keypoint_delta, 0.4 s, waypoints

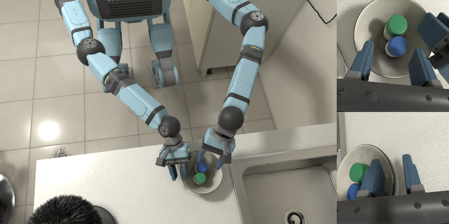R 64 896 142, 23 54 -81, -93 36 -3, 31. L 162 860 185, -29 77 -58, -93 -9 34, 57. Camera 965, 2 92 39, 100 -3 0

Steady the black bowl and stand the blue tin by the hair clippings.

R501502500478508499522490500 L500500500
